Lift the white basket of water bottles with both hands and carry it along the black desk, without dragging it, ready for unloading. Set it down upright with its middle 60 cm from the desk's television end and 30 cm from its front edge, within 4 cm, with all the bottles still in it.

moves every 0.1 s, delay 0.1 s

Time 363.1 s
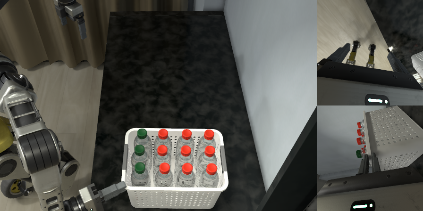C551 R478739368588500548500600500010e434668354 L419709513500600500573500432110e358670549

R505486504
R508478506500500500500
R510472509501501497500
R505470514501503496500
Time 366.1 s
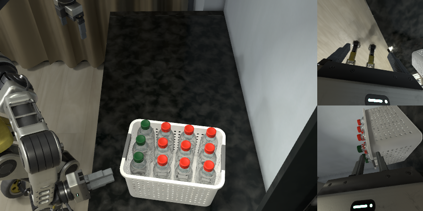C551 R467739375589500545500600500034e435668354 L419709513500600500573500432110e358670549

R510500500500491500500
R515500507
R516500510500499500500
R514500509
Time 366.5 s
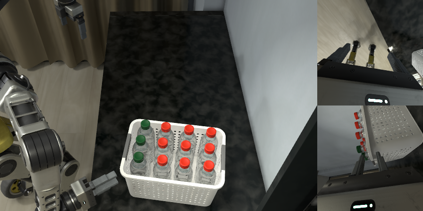C551 R472739376584500555500600500034e435667355 L419709513500600500573500432110e358670549

R509500506
R505499503
R502500501
hold
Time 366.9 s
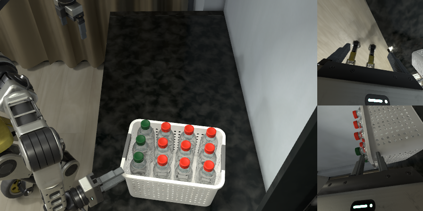C551 R475738379583500555500600500034e435667355 L419709513500600500573500432110e358670549

R500500500500500500466
hold
hold
hold
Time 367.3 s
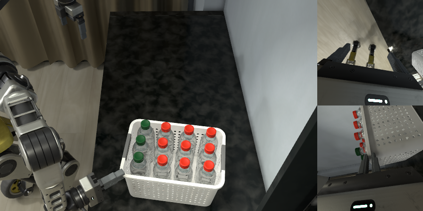C551 R475739379583500555500600500010e435667355 L419709513500600500573500432110e358670549

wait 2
R503493501
R505486503500500501500
R509478504
R511473506501501498500
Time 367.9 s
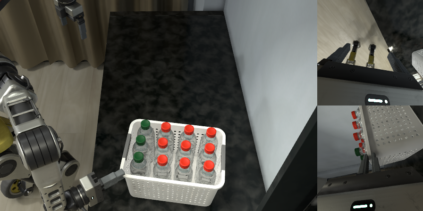C551 R476738379583505555495600498010e433662355 L420709513500600500573500432110e358670548

R509473505
hold
hold
hold
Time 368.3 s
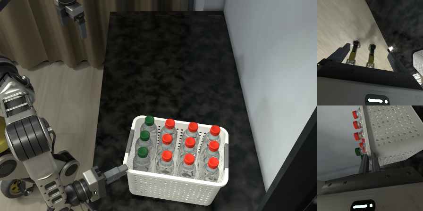C551 R478733380583507555493600497010e430657356 L420709513500600500573500432110e358670548

R500486507502503495500
R498485514502505495500
R495485522503508495500
R492487526503509495500
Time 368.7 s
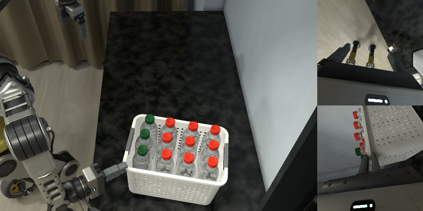C551 R477732383586507551494600496010e429656356 L420709513500600500573500432110e358670548

R492490524503508495500
R492494517502505495500
R492500508503502495500
R492505502503500495500
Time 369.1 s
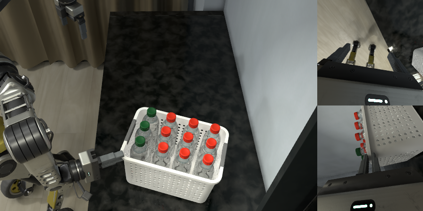C551 R474733392591506541495600497010e431660355 L420709513500600500573500432110e358670548

R492508500
R494507500503499496500
R497503501
R499500502
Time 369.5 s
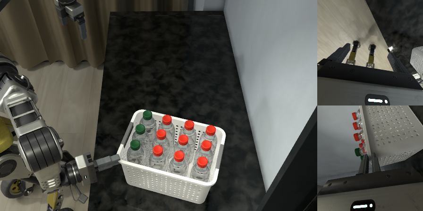C551 R471738391591502540498600500010e436668355 L420709513500600500573500432110e358670549

hold
R500504502500499499524
R499502502
R499500501
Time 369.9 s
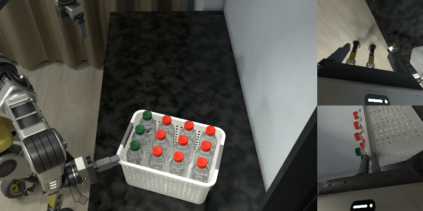C551 R471739392591499541501600500033e437670355 L419709513500600500573500432110e358670549

R498499499500500501500
Re496499498
hold
hold
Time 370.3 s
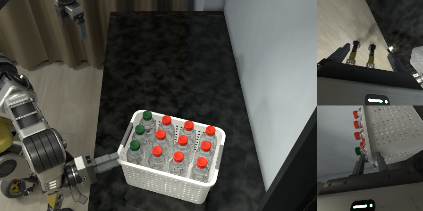C551 R471738391591500541500600500034e436669355 L419709513500600500573500432110e358670549

hold
hold
R493500495 L506503493497500496460
R488500488500499500500 L512508485494499493460
R495500476500498500500 L517512478491499490460
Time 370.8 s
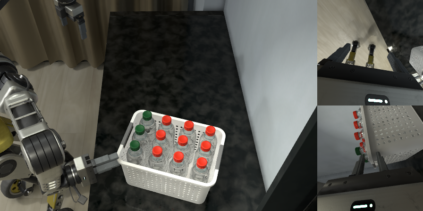C551 R468739390591500541500600500034e436670355 L421710511504600497573495432080e359672549

R507500467500498500500 L520514473489499487464
R517499467500498500500 L522514471488499485500
R523500471500498500500 L523513471488499485500
R529500476500498500500 L523513472488499486500
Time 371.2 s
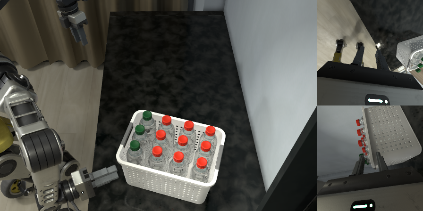C551 R473738377590500544500600500034e435667355 L430716500523595481571470436034e360681550

R532500480500498500500 L522514472488499486500e501521502
R534499483500498500500 L522513472488499485500e501523499
R535500486500498500500 L521513472488499485500e502527497
R536500488500498500500 L521513472488499486500e501530496
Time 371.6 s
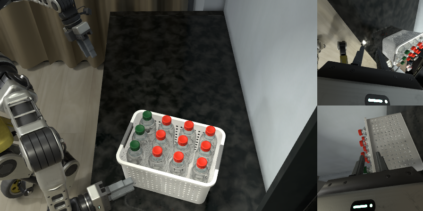C551 R487738368588500548500600500034e436668355 L440722487543584466563445445034e360692549

R537500490 L521512472488499486500e502529494
R537500491500499500500 L522512473488499485500e502530492
R537500491500498500500 L521512473488499485500
R537500492 L521512473488499486500
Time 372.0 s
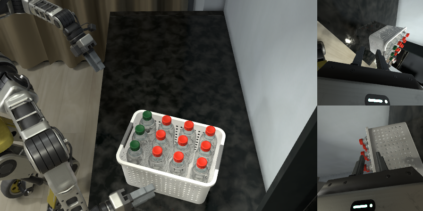C551 R503739364586500551500600500034e439672356 L450727475560565453549424457034e362705545

R537500494500499500500 L521512473488499486500
R537500495500498500500 L521512473488499485500
R538500497 L520512474488499485500
R538500499500499500500 L520511474488498486500
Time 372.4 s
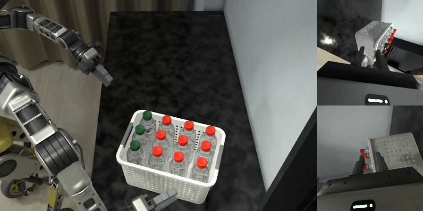C551 R520739361584500554500600500034e444679359 L459732463572541444531409473034e363720536

R537500501500498500500 L520511475488498486500
R537501504 L520511474489499486500
R536501507500499500500 L519512475489499486500
R531501508500499500500 L516510479490499488500
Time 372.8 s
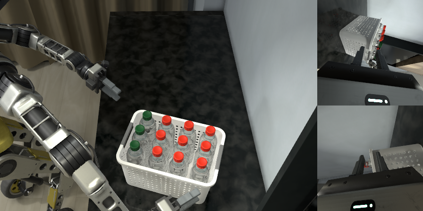C551 R536738363583500556500600500034e450690364 L468737452579515440511401491034e365730523

R523501507 L512508485492499491500
R512500504 L507504493496499495500
R503500501500500500500 L502501498
hold
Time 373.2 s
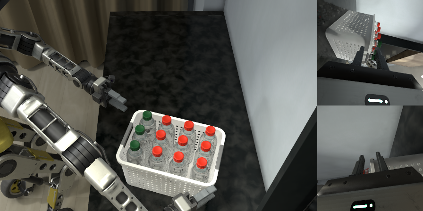C551 R545738365583500556500600500034e452695367 L472739446581500441500400500034e368731518

hold
R504501507
R508500513
R508500514
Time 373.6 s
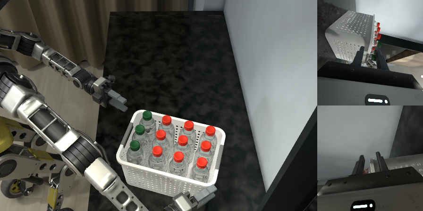C551 R546739367583500556500600500034e452695367 L472739446581500441500400500034e368731518

R507500512
R505500508
R503500505
hold
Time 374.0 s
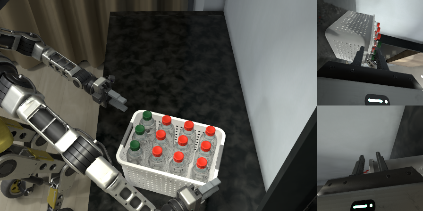C551 R548739371583500556500600500034e453695368 L472739446581500441500400500034e368731518

R500501501
R500500500500500500466
R500500500
hold
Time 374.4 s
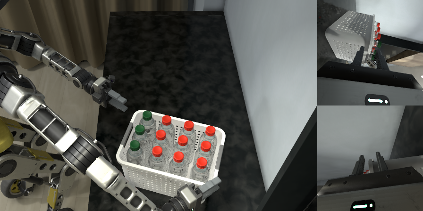C551 R549739372582500557500600500013e453695368 L472739446581500441500400500034e368731518

hold
R500500500
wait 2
R498490502499500499500
R496480504498500498500
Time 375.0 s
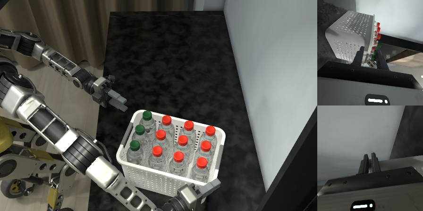C551 R549739372583500556500600499010e452694367 L472740446581500441500400500034e368731518

R493471507497500496500
R490464510496500494500
R490464510497499493500
R491468510498498493500
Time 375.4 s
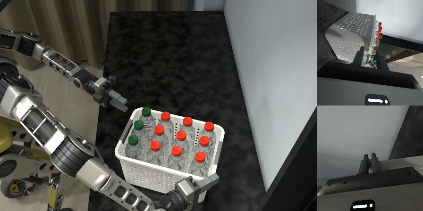C551 R546732375584503555503600491010e447684361 L472740446581500441500400500034e368731518

R493472508e489491490
R494472506501498495500
R496476504502498495500
hold
